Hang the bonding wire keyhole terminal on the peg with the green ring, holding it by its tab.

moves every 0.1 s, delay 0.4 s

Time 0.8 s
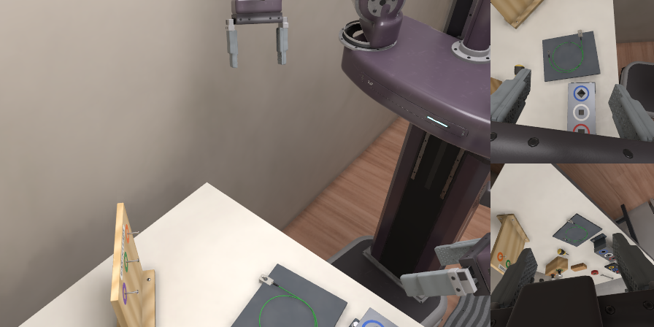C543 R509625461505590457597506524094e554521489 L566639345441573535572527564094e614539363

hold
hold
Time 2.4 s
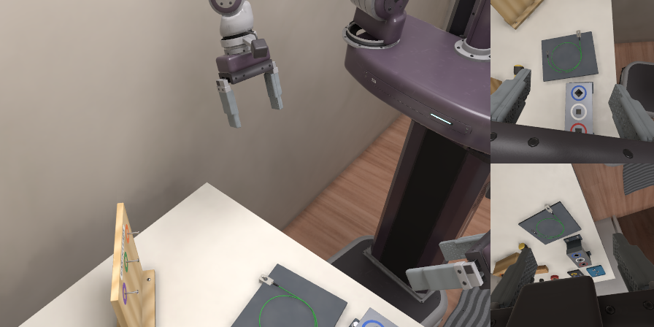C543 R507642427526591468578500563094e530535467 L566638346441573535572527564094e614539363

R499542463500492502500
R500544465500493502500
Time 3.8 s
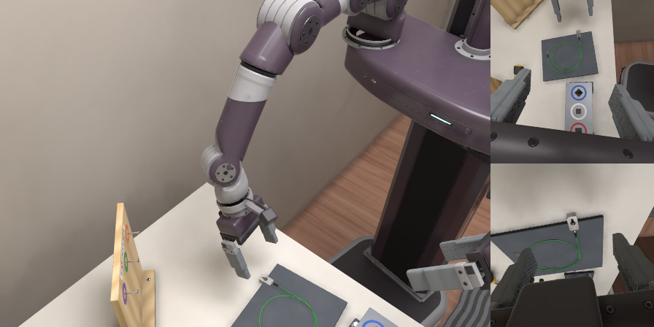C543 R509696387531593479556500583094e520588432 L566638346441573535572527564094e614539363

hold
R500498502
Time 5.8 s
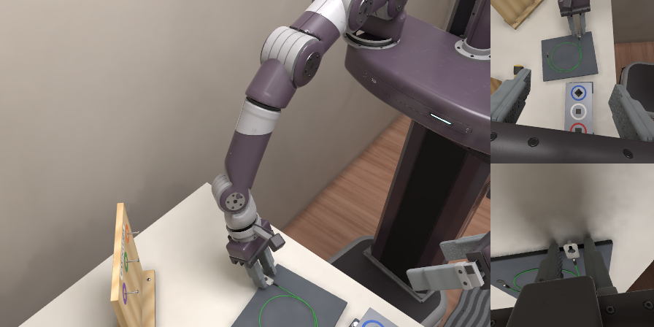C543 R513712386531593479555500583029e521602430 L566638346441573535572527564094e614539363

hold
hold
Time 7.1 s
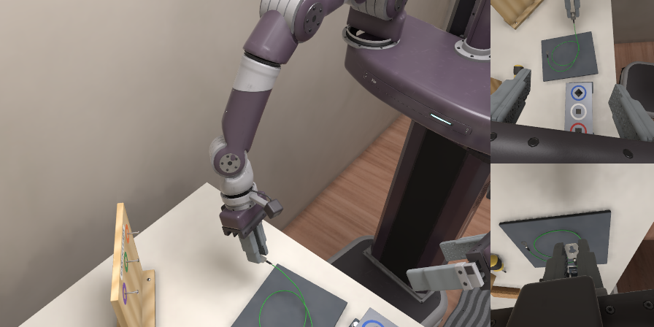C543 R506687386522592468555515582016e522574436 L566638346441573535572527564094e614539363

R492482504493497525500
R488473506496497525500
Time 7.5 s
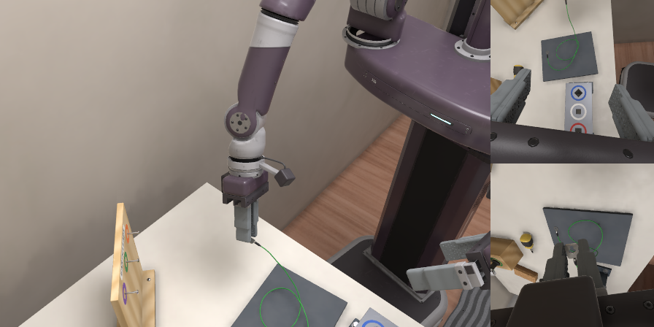C543 R501675386494589454543543579016e532566444 L566638346441573535572527564094e614539363

R476456504506498526500
R474457503508499525500
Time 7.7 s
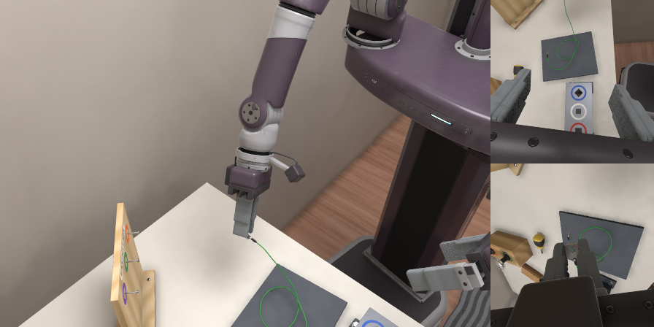C543 R499671387480584450532554578016e540568451 L566638346441573535572527564094e614539363

R473456503510500525500
R472455502512501525500e503482493 Le501500500
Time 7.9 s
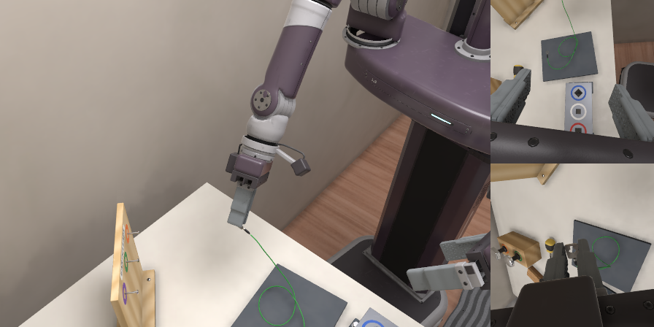C543 R495662388466579449520559578016e546566456 L566638346441573535572527564094e614539363

R471455501514501524500e499483488 Le500501500
R468459496515503522500
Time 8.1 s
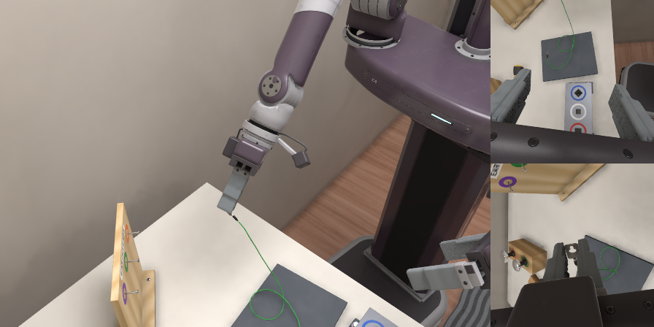C543 R489653388452574452507558581016e549565459 L566638346441573535572527564094e614539363

R467467490515504521500
R478496483517502519500
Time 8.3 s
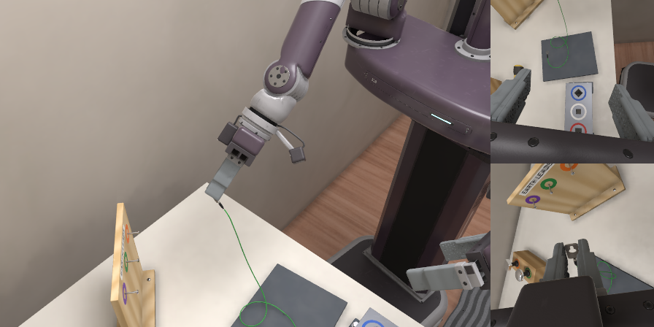C543 R483644388440567457498552585016e550561458 L566638346441573535572527564094e614539363

R491526477518501517500
R500544474517500515500
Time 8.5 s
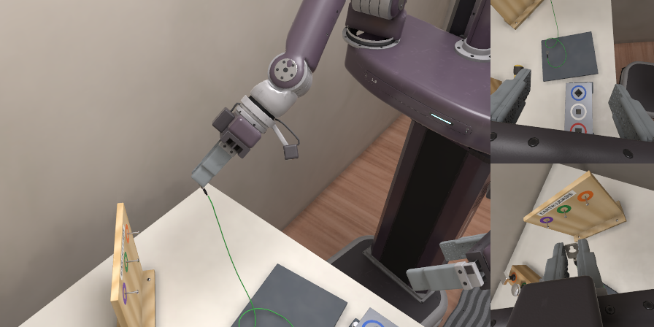C543 R477634388429560464490542590016e549558454 L566638346441573535572527564094e614539363

R502547474515500513500
R502544478511499510500
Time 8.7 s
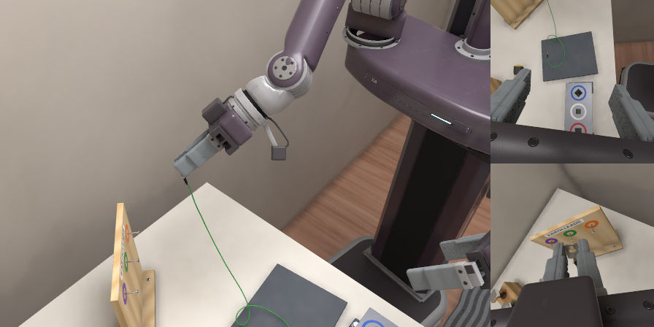C543 R470629385420553473488530594016e547561448 L566638346441573535572527564094e614539363

R502539482507499507500
R501530486
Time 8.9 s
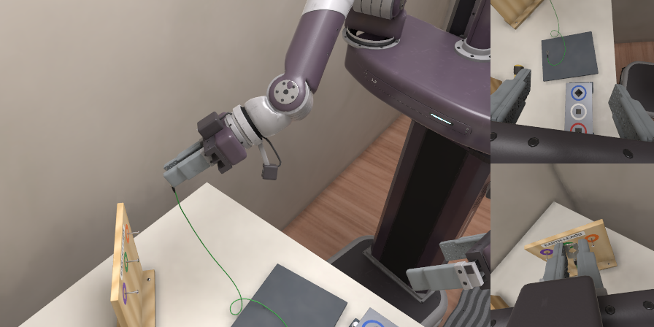C543 R469636380414547480486516598016e546571439 L566638346441573535572527564094e614539363

R500522490500498502500
R500512495499498500500
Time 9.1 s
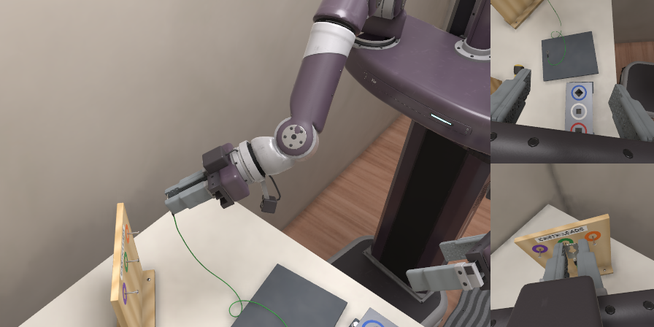C543 R469646374410541485486504599016e545582432 L566639345441573535572527564094e614539363

R501506499499499500500
hold
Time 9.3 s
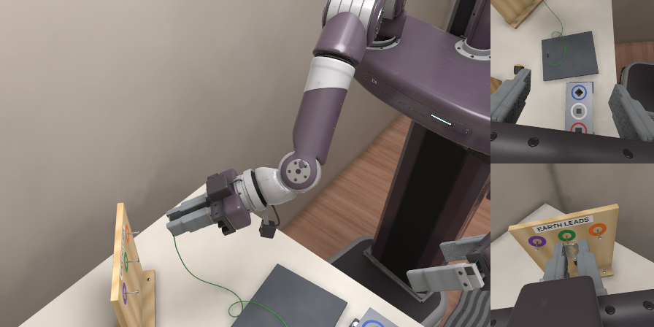C543 R470653371409538487486499599016e545589428 L566638346441573535572527564094e614539363

hold
R496506501
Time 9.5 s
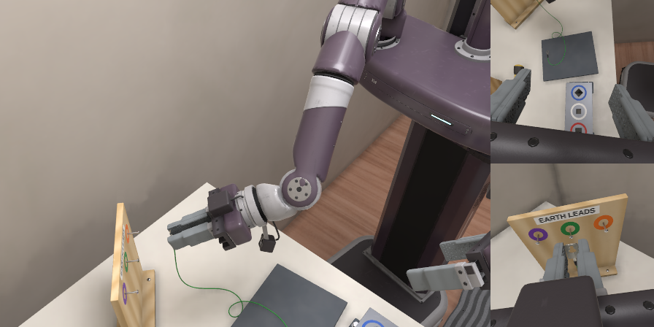C543 R469657369408537486485500599016e545593427 L566638346441573535572527564094e614539363

R492513500
R485517499
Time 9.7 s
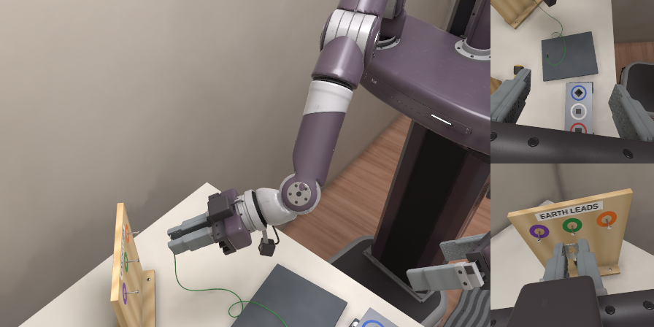C543 R470657368408537486484500599016e545593427 L566638346441573535572527564094e614539363

R480517499500499500500
R478514498
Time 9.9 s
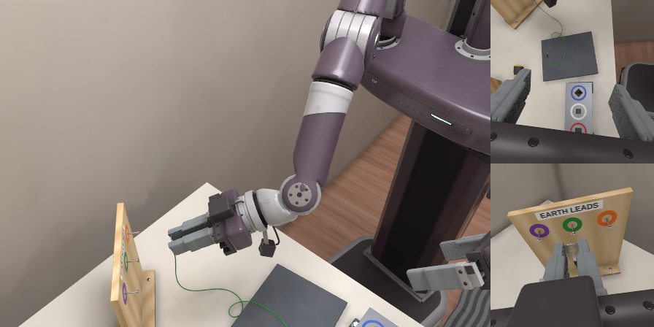C543 R470658368408537485484500599016e545594427 L566638346441573535572527564094e614539363

R479509498
R484504499
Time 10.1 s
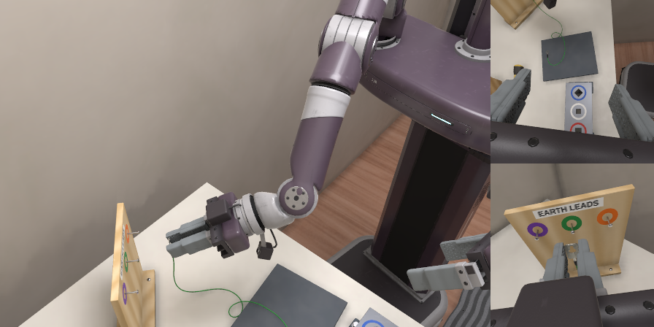C543 R467661368408537486485500599016e543598426 L566638346441573535572527564094e614539363

R489502500
R495500501
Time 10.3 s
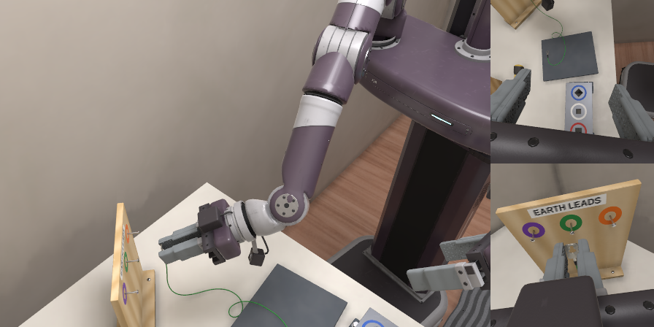C543 R463665367408538486484500599016e540603426 L566638346441573535572527564094e614539363

hold
hold
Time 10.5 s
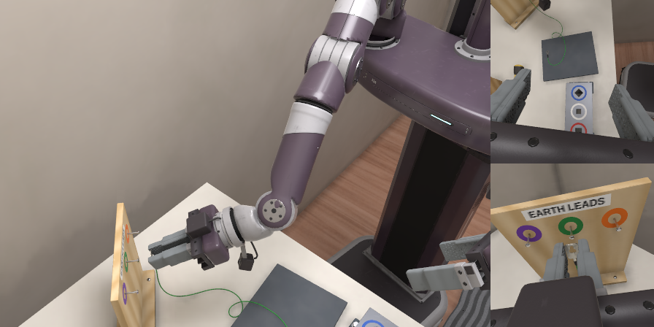C543 R458666366408538486484500599016e538606426 L566638346441573535572527564094e614539363

hold
R500500502
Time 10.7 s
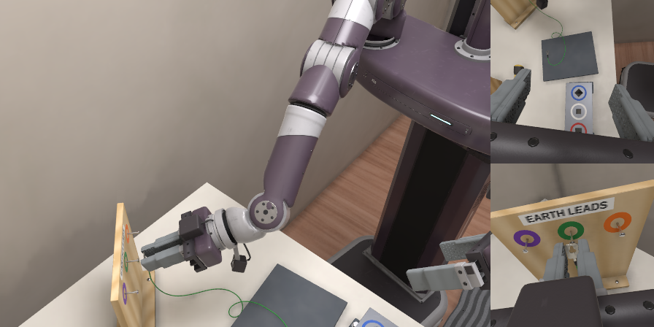C543 R456667366408537485484500599016e537606426 L566638346441573535572527564094e614539363

R498500502
R497499502
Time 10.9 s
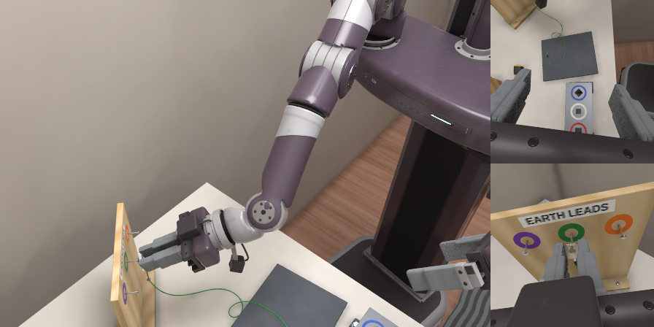C543 R456667366408537485484500599016e537606426 L566638346441573535572527564094e614539363

R496499501
R494498500
R493499501
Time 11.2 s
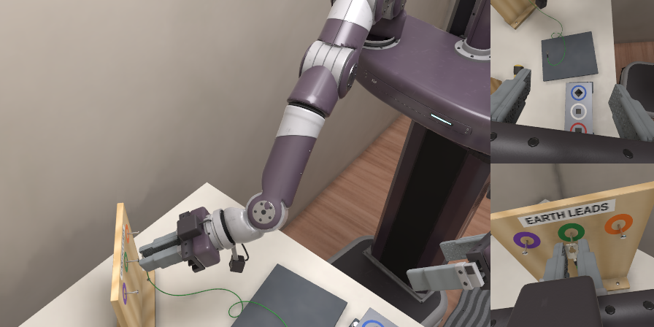C543 R456667366409537485484500599016e537607426 L566638346441573535572527564094e614539363

R494499501
R496499501
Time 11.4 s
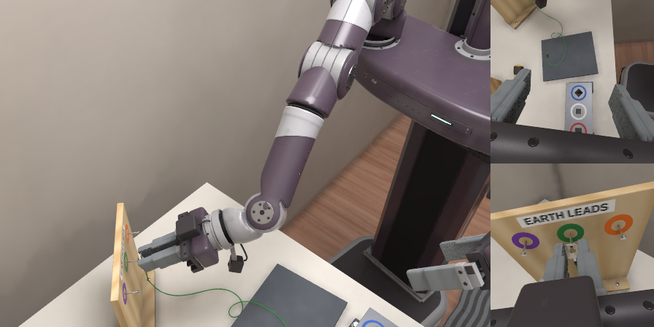C543 R455667366409537485484500599016e537607426 L566638346441573535572527564094e614539363

R498499501
hold
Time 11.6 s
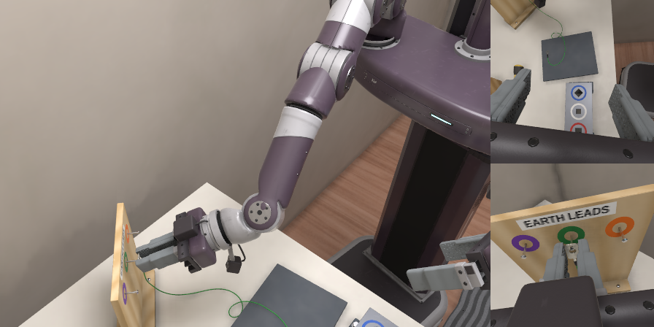C543 R454667366408537485484500599016e536608426 L566638346441573535572527564094e614539363

hold
hold
